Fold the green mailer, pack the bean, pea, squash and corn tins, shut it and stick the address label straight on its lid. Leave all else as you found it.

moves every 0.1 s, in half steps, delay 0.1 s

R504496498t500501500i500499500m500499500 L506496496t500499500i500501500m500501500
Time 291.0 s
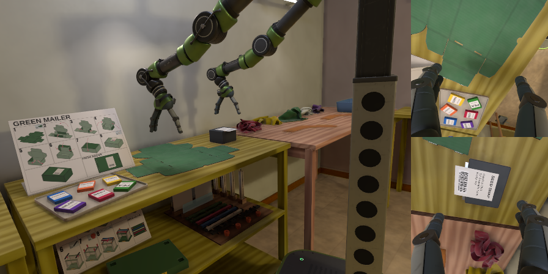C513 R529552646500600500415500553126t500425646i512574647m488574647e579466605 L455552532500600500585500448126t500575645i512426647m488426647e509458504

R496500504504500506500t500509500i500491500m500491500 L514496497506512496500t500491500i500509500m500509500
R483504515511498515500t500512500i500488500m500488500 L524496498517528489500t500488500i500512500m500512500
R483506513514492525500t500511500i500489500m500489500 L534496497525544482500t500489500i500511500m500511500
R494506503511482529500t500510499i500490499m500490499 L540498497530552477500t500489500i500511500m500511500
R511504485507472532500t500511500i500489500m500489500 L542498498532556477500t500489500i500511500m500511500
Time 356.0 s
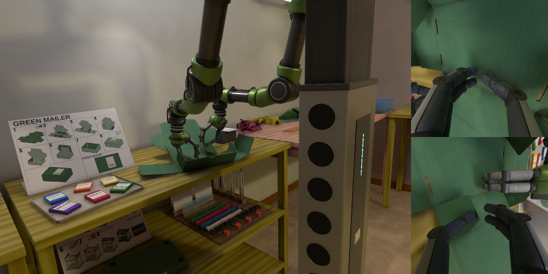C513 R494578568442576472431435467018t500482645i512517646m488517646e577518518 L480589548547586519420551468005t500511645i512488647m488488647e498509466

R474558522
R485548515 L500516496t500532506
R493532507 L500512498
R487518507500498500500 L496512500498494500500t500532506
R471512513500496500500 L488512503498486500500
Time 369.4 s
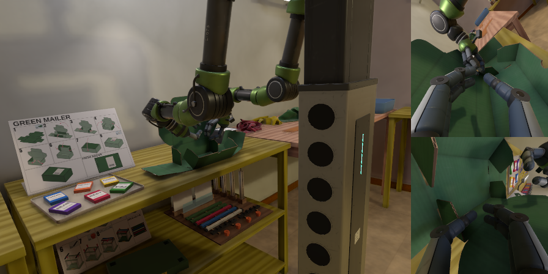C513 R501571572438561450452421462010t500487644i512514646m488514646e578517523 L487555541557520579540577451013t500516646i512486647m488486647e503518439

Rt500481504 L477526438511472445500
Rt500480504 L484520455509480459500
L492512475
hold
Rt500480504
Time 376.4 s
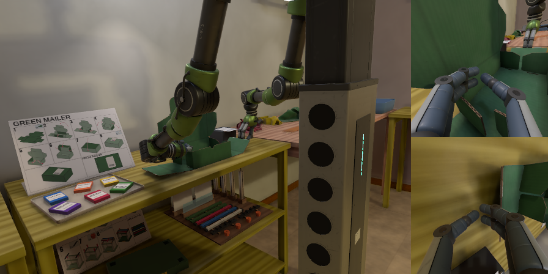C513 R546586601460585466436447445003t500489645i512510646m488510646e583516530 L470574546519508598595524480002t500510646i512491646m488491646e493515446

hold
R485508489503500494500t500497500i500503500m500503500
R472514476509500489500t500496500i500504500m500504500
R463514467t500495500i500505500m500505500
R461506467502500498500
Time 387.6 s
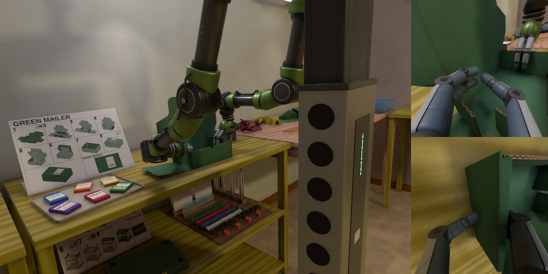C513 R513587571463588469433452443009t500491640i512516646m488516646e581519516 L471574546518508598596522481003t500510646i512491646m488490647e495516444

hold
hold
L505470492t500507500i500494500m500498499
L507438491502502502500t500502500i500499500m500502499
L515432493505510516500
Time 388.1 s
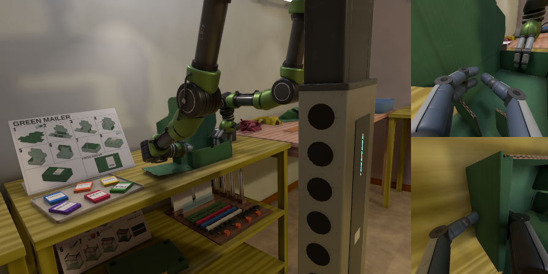C513 R513587571463588469433452443006t500492640i512515646m488515646e581519515 L472572545518509598596522481007t500514646i512489646m488491646e498517442

Rt500507498i500482490m500482490 L524450494507520530500t500497500i500502500m500501501
L534474495506528542500t500497500m500499501
L536486495506532546500i500501500
L538488495506534548500
L538490495506534550500
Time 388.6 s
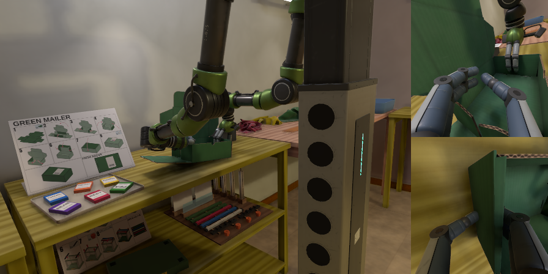C513 R513587570463588469433452444005t500491641i512514645m488514645e581519515 L476564544529510595586540470003t500511646i512490646m488491647e501518439

L538490495506534550500
L538488497506534550500
L538488497504534548500
L536490497504534548500
L536490499504534550500
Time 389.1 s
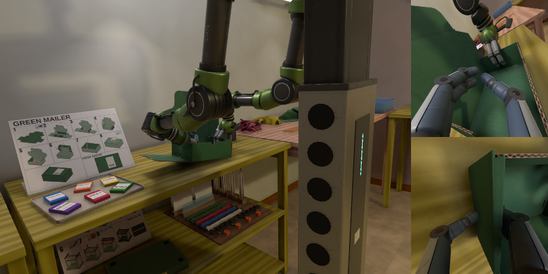C513 R513587571463588469433452444005t500491641i512513645m488513645e581519515 L485562543547521586555569453003t500510646i512491646m488491647e503518439

L538490501506534550500
L540492503506534550500
L545494506506534548500
L558496517504534548500
Rt500507498i500483491 L573498528504534548500
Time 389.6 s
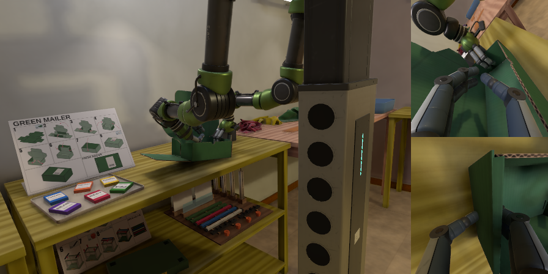C513 R513587571463588469433452444005t500491641i512513645m488513645e581519515 L492561544556534576520583448003t500510646i512491646m488491647e505518439

L583500537506534550500
L588502543506534550500
L588504547506534550500
L590506548506532546500
L593512556505526538500
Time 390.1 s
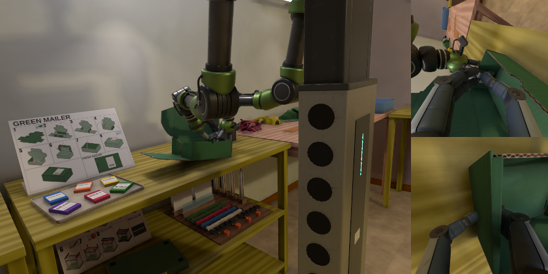C513 R513587571463588469433452444005t500491641i512513645m488513645e581519515 L508562551558552563479584451003t500510646i512491646m488491647e509518443

L591514560504518528500
L568514544502512518500
L538506525
hold
hold
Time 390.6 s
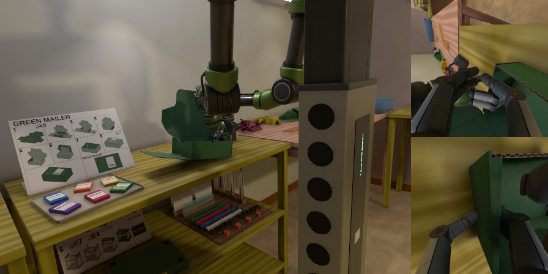C513 R513587571463588469433452444005t500491641i512513645m488513644e581519515 L523565561555561557457579457003t500510646i512491646m488491647e512516451

hold
hold
Rt500506499m500483491
hold
L500498496
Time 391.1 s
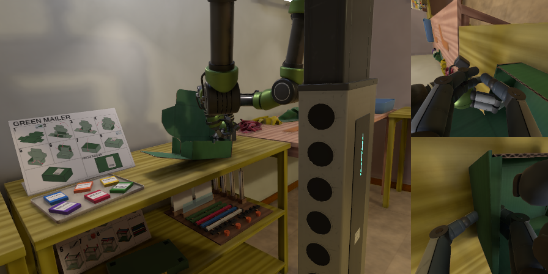C513 R513587571463588469433452444005t500491641i512513645m488513644e581519515 L524565561555561557456579457003t500510646i512491646m488491647e512516451

hold
L498498496
hold
hold
hold
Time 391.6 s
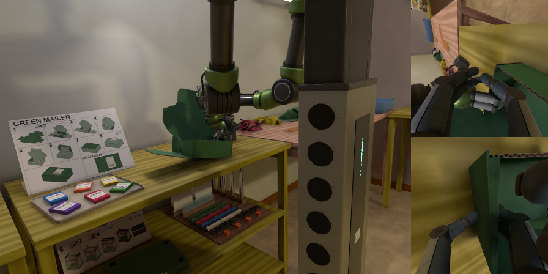C513 R513587571463588469433452444005t500490641i512513645m488513644e581519516 L523565561555561557456579457003t500510646i512491646m488491647e512516451

Rt500505499i500487493m500487494
Rt500502500i500495498m500496498
Rt500501500i500499500m500499500
Rt500501500i500499500m500499500
Rt500501500
Rt500501500
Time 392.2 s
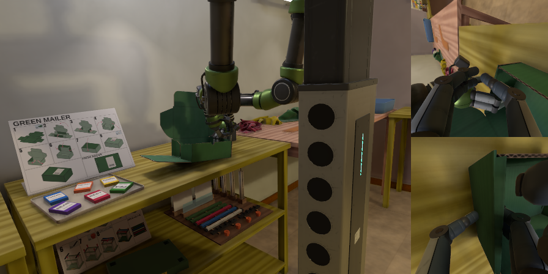C513 R513587571463588469433452444009t500491641i512516646m488517646e581519516 L523565561555561557456579457003t500510646i512491646m488491647e512516451

Rt500500501i500496498m500495498
R502498498t500500501i500495498m500494497
Rt500499500i500494497m500493497
Rt500500499
Rt500501500i500493497m500492496
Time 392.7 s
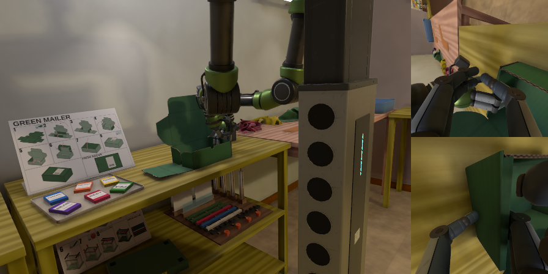C513 R513587571463588469433452444009t500490641i512516646m488516646e581519515 L523565561555561557456579457003t500510646i512491646m488491647e512516451

Rt500501500i500493497m500492496
Rt500492505i500499500m500498500
R502496496t500495503
R501496494t500500501i500497500m500497500
Rt500502499i500499500m500498500
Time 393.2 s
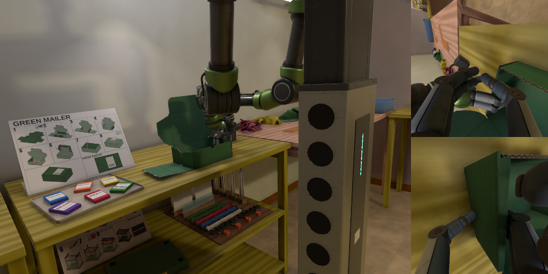C513 R513587570463588469433452444014t500485644i512516646m488516646e581519515 L523565561555561557456579457003t500510646i512491646m488491647e512516451

hold
Rt500501500m500499500
Rt500500501m500499500
Rt500499501i500499500
Ri500500501m500500499
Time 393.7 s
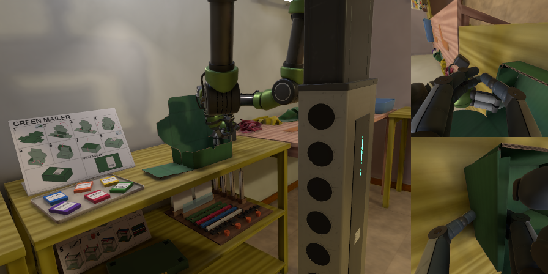C513 R513587570463587469433452444015t500484645i512516646m488516647e581519515 L523565561555561557456579457003t500510646i512491646m488491647e512516451

Rt500499500
Ri500499499
Ri500499499m500499500
hold
Rm500498500 L502506498
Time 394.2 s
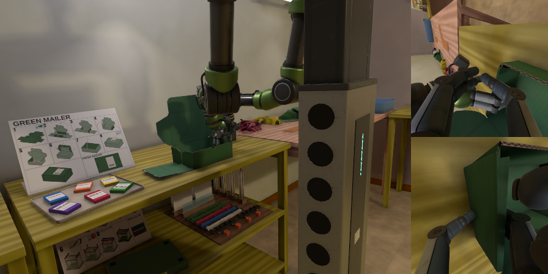C513 R513587570463587469433452444018t500483645i512518647m488518647e581519515 L523565561555561557456579457003t500510646i512491646m488491647e512516451

L502522502500498500500
L503536506
L500542504
Rt500505499i500496499m500496499 L498544498
Rt500512495i500492497m500492497 L497544494
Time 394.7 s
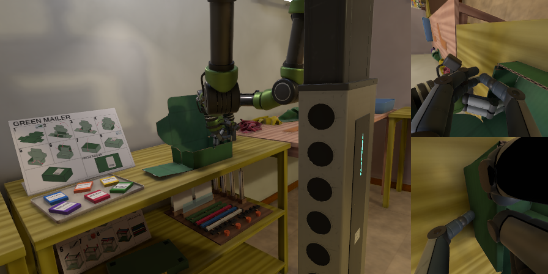C513 R513587570463587469433452444017t500483645i512517647m488517647e581519515 L524570562555561557457579457000t500504643i512491646m488491647e512516452

Rt500518491i500487495m500487495 L497544494t500508503
Rt500519491 L500536496t500514506
Rt500515493i500493498m500493498 Lt500520509
Rt500513494i500495499m500494498 Lt500525511
R498496498t500511495i500496499m500495498 Lt500529512
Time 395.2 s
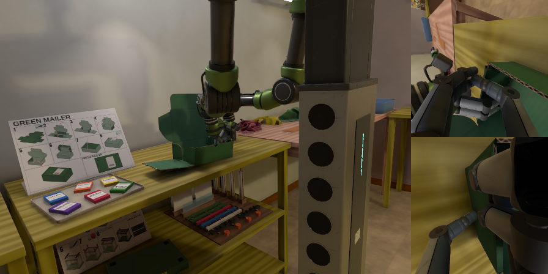C513 R514587570463588469433452444006t500489642i512511645m488512645e581519515 L523573561555561557456579457000t500494637i512489647m488489647e511516452

Rt500510496i500497499m500496499 Lt500533512
Rt500509497i500498499m500497499 Lt500536513
Rt500508497 Lt500539513
Rt500507497i500499500m500498499 Lt500542513
Ri500501500m500499499 L497528494t500545512
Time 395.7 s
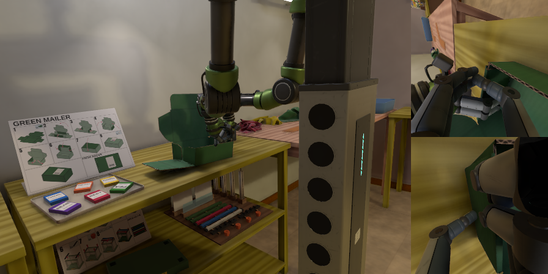C513 R514587570463588469433452443007t500488643i512511645m488512646e581519515 L523573561554561558456579457000t500496639i512490647m488490647e512516452

Rt500506498m500499500 L493532491t500546512
Rt500507497m500499500 L493536491t500546511
Rt500508497i500499500 L493542491
hold
L498542496
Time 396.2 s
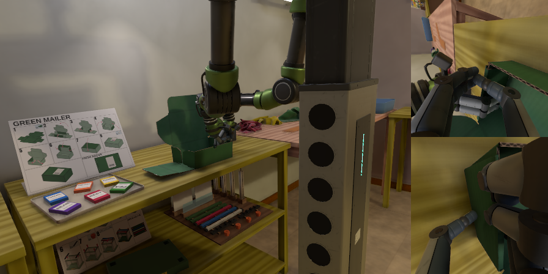C513 R514587570463588469433452443008t500488643i512513646m488513646e581519515 L522573560554561558456579458000t500497639i512490647m488490647e511516451

Rt500507498
Rt500505498i500499500
Rt500504499m500499500
Rt500503499i500501500
L500540498498500498500
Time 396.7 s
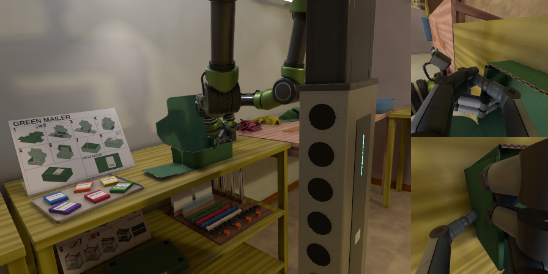C513 R514587570463588469433452443008t500488643i512513646m488514647e581519515 L522573560554561558456579458000t500497639i512490647m488490647e511516451

Rt500502499m500500499
Rt500501500i500498499m500501500
R498500500500498500500i500499500 L502520496498498498500
R498500498500494498500t500501500m500499500 L499480494498496498500
R498502498502492498500t500499499i500502500m500501500 L485448483496494498500t500552510i500495500m500495500
Rt500497500i500504500m500503500 L444440459496496500500t500549506i500492500m500492500
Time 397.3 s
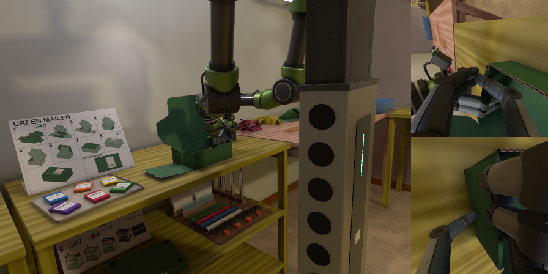C513 R513587570464588469434452442010t500487644i512513646m488514647e581519515 L522570561554560559457580457001t500508645i512490647m488490647e511517450

R496498494504496496500t500499500i500501500m500501500 L402448434t500538502
R489492485511498487500t500498500i500503500m500503500 L373464421t500515500
R484490479518500480500t500490501i500509500m500510500 L359474418500502500500t500481498
R484496481526500474500t500484501i500512500m500512500 L354486416t500473497
R489504487530500469500t500483501 L353490420498502502500t500478497
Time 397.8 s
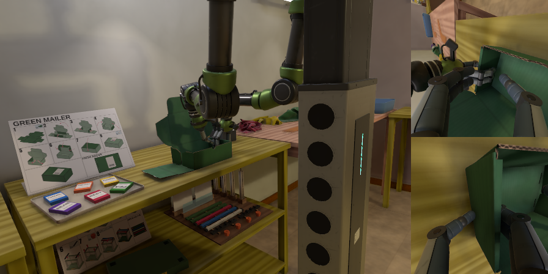C513 R512586569470591472433459439019t500482644i512518646m488519647e580519515 L504563550553562558458579455042t500542649i512483647m488482647e509518443

R491508493531500467500t500493501 L353494420
R494510495531500465500t500500501 L353496420498502502500t500495499
R494512495531500465500 L355500418498502502500t500498499
R495514492529500467500 L362512413498502504500
R493516493524500476500 L373532404496504504500
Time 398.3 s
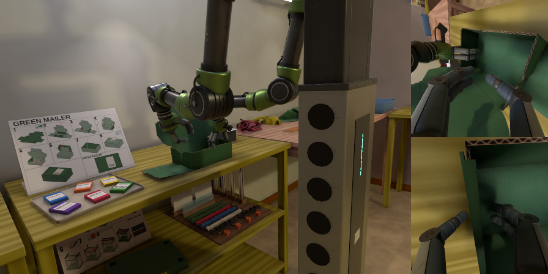C513 R511588567494600494426492433040t500471646i512528646m488528647e573518514 L471561532554562557457578455020t500519646i512482647m488482647e501518441

R495516492517500485500 L387552397495504506500
R497514494509500491500 L395564393495504506500
R500510498 L398570390495504506500
Ri500501501 L396572392495506506500
Ri500502501 L408564405
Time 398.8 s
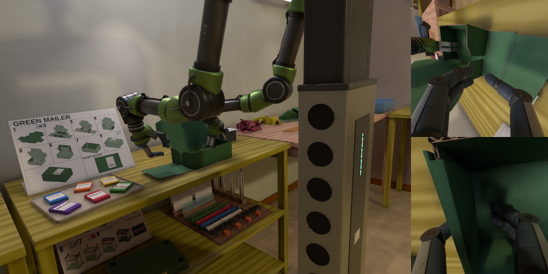C513 R510590566503600504426505433038t500471646i512527646m488527646e570517515 L450571514553565554453576455020t500519645i512482647m488482647e497517439

Rm500502501 L438542437496504504500
R504510500i500503502 L469520467
Rm500503502
hold
Ri500504502m500504502
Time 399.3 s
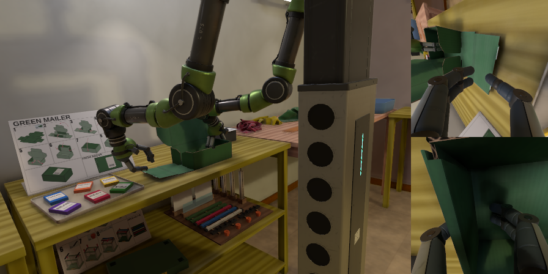C513 R509590566503600504426505433038t500471646i512526646m488526646e570517515 L437579501553567551450574455020t500519645i512482647m488482647e491516438

L502500502
Ri500505502m500504502
Rt500502500i500501501m500501501 L500508500
R502514498t500506499i500497500m500497500 L496526498
R500514496t500511497i500493499m500493499 L496540500
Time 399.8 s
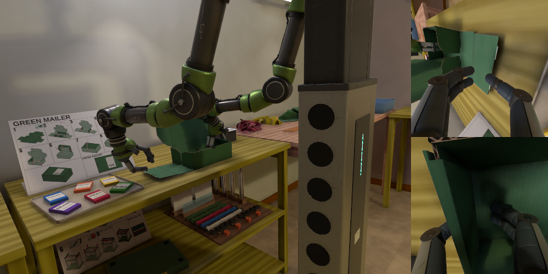C513 R509590566503600504426505433036t500473646i512526646m488526646e570517515 L437581501553568551450574454020t500519645i512482647m488482647e490516439

Rt500501500i500500501m500500501 L501540506
L509528511
L519514516
L522500518
Ri500503502 L522484518
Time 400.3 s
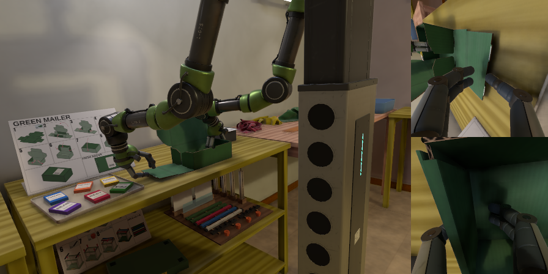C513 R509590566503600504426505433034t500472646i512524646m488524646e570517515 L438586503553568551450574454020t500519645i512482647m488482647e490515439

Rt500503499m500503502 L520468518
L524454522
Ri500504502m500504502 L533444529t500496500
Rt500504499i500505502m500505502 L548442540t500493499
Rt500505499i500506503m500506502 L563446553t500491499
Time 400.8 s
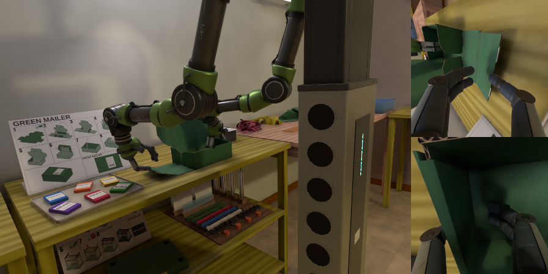C513 R509590566504600504426505433034t500471646i512522646m488522646e570517515 L441578506552569551449573454025t500525646i512482647m488482647e493516439

Rt500506499i500507503m500507503 L578460566t500491499
Rt500507499i500508503 L565474555t500499500i500502499m500502499
Rm500508503 L510478505501500494500t500501500i500505498m500506498
Rt500506499i500508503 L448484452504500496500t500499499i500507498m500508498
Rt500506499m500507502 L407514416504500496500t500498499m500506499
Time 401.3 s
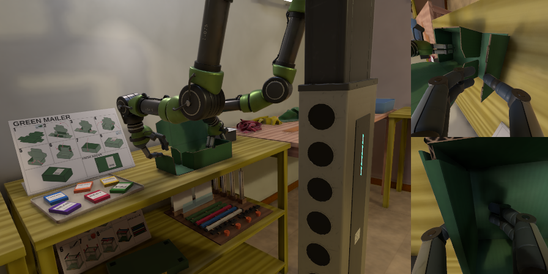C513 R509590566503600504426505433034t500473646i512524646m488524647e570517515 L450570513553568551450573454012t500515644i512485646m488485646e497517439

Rm500507502 L406538412
Ri500507502 L434536437t500498500i500503500m500503500
L467520467t500497499i500503499m500503499
Ri500508502m500508502 Lt500500502i500501502m500501501
hold
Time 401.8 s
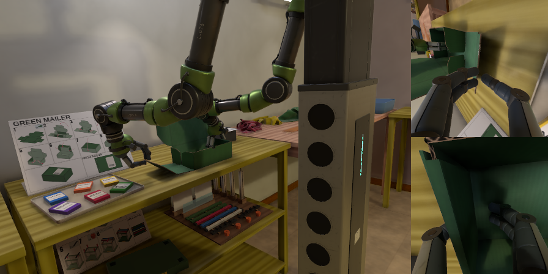C513 R509590566503600504426505433034t500473646i512524646m488524646e570517515 L436575500554566552451575455003t500511643i512491644m488491645e490516438

Rt500506498i500509502 L500500500t500500502m500499502
Rm500508502 Lt500497499i500503499m500502499
L500502500t500499500i500499500m500499500
Rm500508502 L502530504495500506500
Ri500509503 L507564509489500513500t500502501i500496501m500496501
Rm500509502 L522576520483500517500
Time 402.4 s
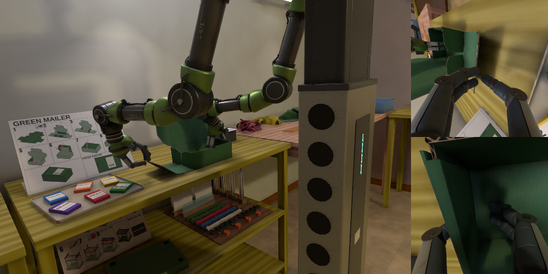C513 R509590566503600504426505433034t500474645i512525646m488525646e570517515 L436576500553567552451574455004t500511645i512491646m488491646e490516438

L537566533484500519500t500503500i500497500m500496500
L544542540487500515500t500503500i500497500m500497500
L546522540t500503500
Ri500510503 L541498535504500496500t500504500i500495500m500495500
L530472528515500483500
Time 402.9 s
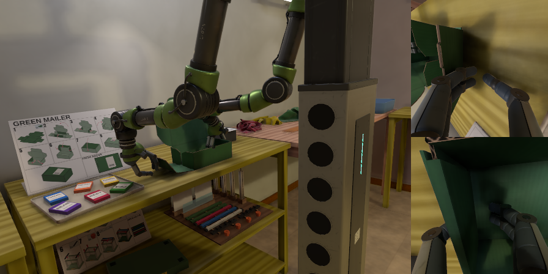C513 R509590567503600504426505433034t500474645i512525646m488525646e570517515 L442588506546577545443564448011t500515645i512487646m488487646e494516440

L526454524524500474500t500505500i500493500m500495500
L528448526528500472500t500503500
Ri500510503m500509503 L535448529524500474500t500505500i500491500m500494500
L539452535520500478500t500503500m500497500
Rm500510503 L546456540513500485500t500506500i500489500m500494500
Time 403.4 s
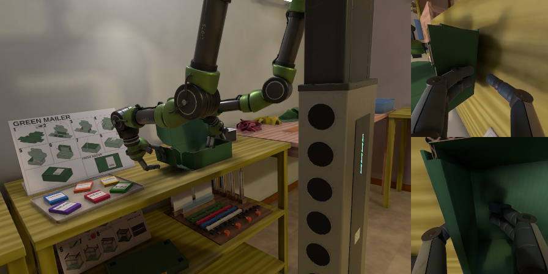C513 R509590567503600503426505433034t500474645i512525646m488525646e570517515 L448580512556562554454578458023t500521645i512481646m488480646e494516440

L550462544t500504500i500491501m500497500
Ri500511503 L552470546502500498500t500506500i500488501m500494500
Rt500505499 L552480546498500502500
L552488546494500504500t500505500i500489500m500494500
L550494544493500509500i500492500
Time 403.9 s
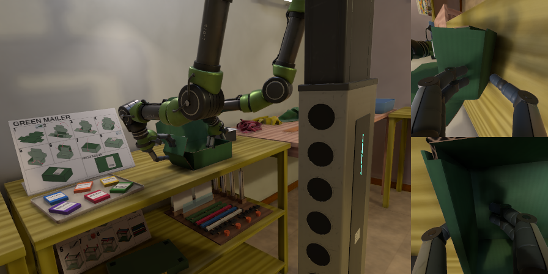C513 R509590567503600504426505433034t500474645i512525646m488525647e570517515 L459573522559557557458582462041t500529645i512468646m488473646e498517440

L546500542487500513500t500505500i500491500m500495500
L544506540483500517500t500503500i500499501
L539510537482500522500i500504501m500497501
Rm500510502 L537514533480500524500t500499500i500502500
Ri500511503 L528516526478500526500t500499500i500505500m500500501
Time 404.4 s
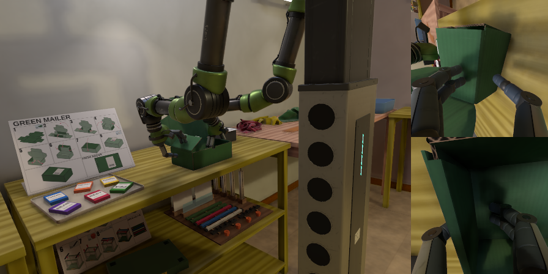C513 R509590567503600504426505433034t500474645i512525646m488525647e570517515 L468573530553568551450573454051t500533645i512463647m488468646e501517443

L522518518474500528500t500498500i500502500m500502500
L513522511472500530500t500495499i500504499m500505499
Rm500511502 L506524505470500531500
L502526502471500533500t500495499i500504499m500505499
Ri500512503 L500526498471500533500i500503500
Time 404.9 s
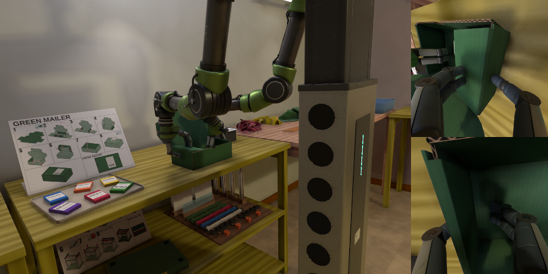C513 R509590567503600504426505433034t500474645i512525646m488525646e570517515 L471577532539584538438555443044t500529645i512467646m488469646e503517446

L500526498472500530500t500497500i500503500m500504500
L500526498472500528500t500497500
Rt500504499 L498526496476500526500t500497500i500502500m500504501
L496526496480500522500t500497500i500502500
L496524494i500503500m500504500
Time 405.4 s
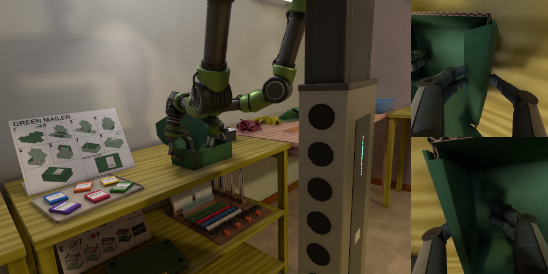C513 R510590567503600503426505433034t500474645i512525646m488526646e570517515 L470583532518596520429527435035t500524644i512471646m488473646e504515453

L495522492496500504500t500497500i500503500m500504500
L491518491509500489500t500496500i500504500m500505500
L491514491516500481500t500496499i500504500m500506499
Rt500503499m500509502 L491508491515500483500t500495499i500505500m500508499
Rm500509503 Lt500495499i500506499m500509499
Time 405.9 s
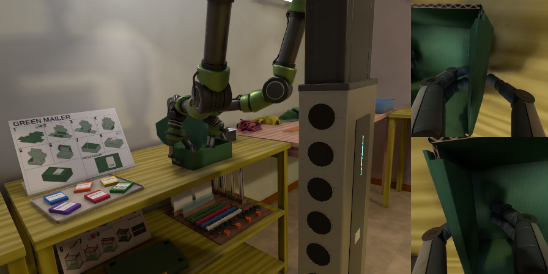C513 R510590567503600503426504433034t500474645i512526646m488526646e570517515 L469586531519596520429528435029t500520644i512474646m488474646e504515452

Lt500495499i500507499m500510499
Lt500495499i500508499m500511498
Rt500502500i500509503 L500502498t500493498i500508498m500511497
R500500500500500500500t500501500m500507502 L500500500t500492498i500509498m500512497
Lt500491497m500512497
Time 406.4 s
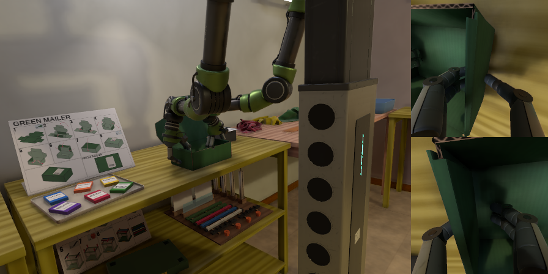C513 R509590567503600503426504433034t500475645i512527647m488527647e570517515 L469586531523594524430533436022t500516643i512477646m488478646e503516451

Ri500508502 Lt500491497i500509498m500512497
Rt500500501m500504501 Lt500490496i500509497m500513496
Rt500499500i500505501m500502500 Lt500488495i500509497
Ri500504501m500501500 Li500509497m500513496
Rt500499500i500503501m500499500
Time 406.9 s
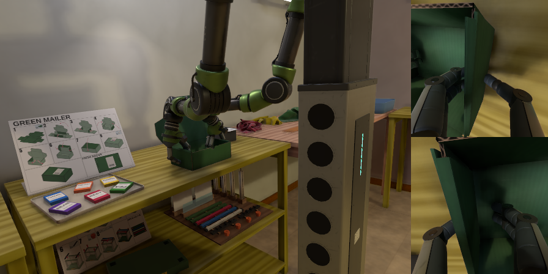C513 R509589567503600503426504433038t500475646i512529648m488531648e570517515 L468586531523594524430533436018t500515643i512480646m488480646e503516451

Rt500499500i500502500m500498499 Lt500487495i500510497m500513496
Ri500502500m500497499 L502498500t500485494m500514495
Ri500501500m500496499 L502498496502502496500i500511496m500514495
Ri500501500 L499500494503502492500t500484494i500511496m500515495
Ri500501500m500497499 L499502492511502485500t500485494i500512496m500516495
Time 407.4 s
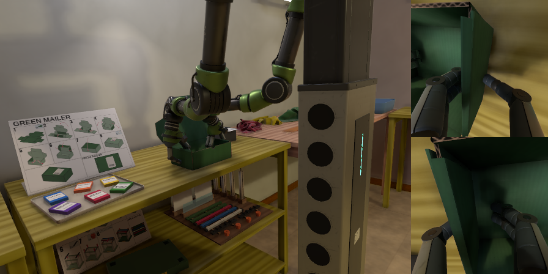C513 R509589567503600503426505433037t500474645i512528648m488527647e570517515 L469586530524594524430534437014t500513642i512482645m488482646e503516450

L497504494516502481500t500485493i500513495m500517494
Ri500501500 L497504494516500481500t500485493i500514495m500517493
Ri500500499 L498502496515500485500
Lt500485494i500514495m500517493
Li500514494m500518493
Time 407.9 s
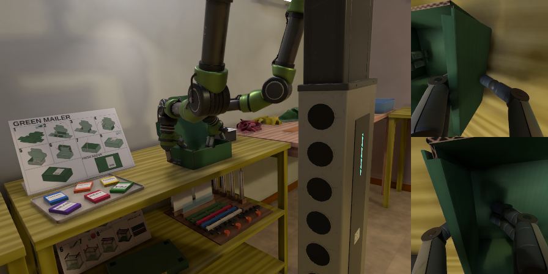C513 R509590567503600504426505433036t500473645i512527647m488525647e570517515 L468587530534589531434546440006t500508641i512485645m488486645e502516448

Ri500499500 L502498500502500498500t500485493i500515493m500519492
R502500498
hold
hold
R504456500491500511500t500497500i500503500m500504500 Lt500490496i500510496m500514494
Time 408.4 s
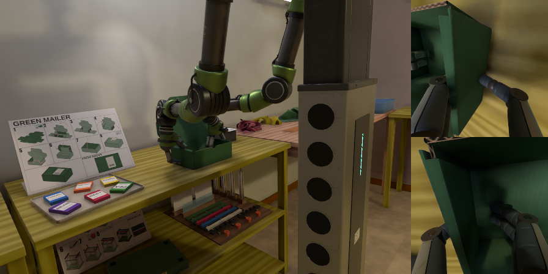C513 R509590567503600503426504433036t500473646i512526646m488525646e570517515 L468587530535588532435548441004t500507641i512486645m488487646e502516448

R506412501482500520500t500499500i500502501m500502500 Lt500494498i500507497m500511495
R509372507472500530500i500501500 Lt500497500i500505498m500509496
R513358507467500537500t500504500i500496500m500496500 Lt500498500i500504498m500507497
R518372504461500541500t500505500i500494500m500495500 Lt500500501i500503499m500506498
R515400493460500544500t500505500m500495500 L502500498t500501501i500502499m500505498
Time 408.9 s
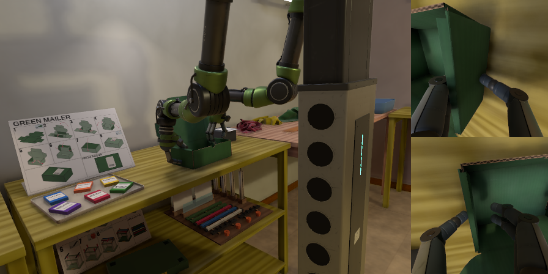C513 R510570567486598488427482434036t500473646i512526647m488526647e577518514 L468587530536588533435548441006t500509642i512485645m488487646e502516448

R491438461460500546500t500505500i500495500m500495500 Li500501499m500504498
R458466425462502545500t500505500i500495500m500495500 Lt500502501i500500499m500504498
R433486399462504543500t500505500i500495500m500495500 Lt500503502m500503499
R424496386462506543500t500505500i500495500m500495500 Lt500502502
R422500380467506537500t500505500i500495500m500495500 Lt500499500m500504498
